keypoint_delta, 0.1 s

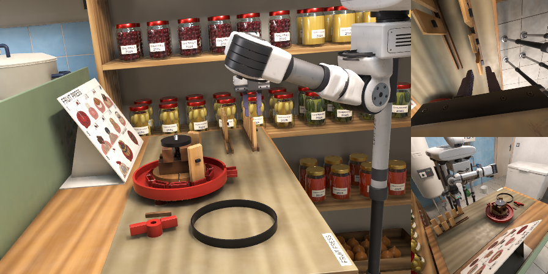R 132 295 1294, 0 100 0, 100 0 3, 28. Base. Camera 432, -2 27 96, 100 8 0

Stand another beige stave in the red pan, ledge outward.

R500507500 B500500500
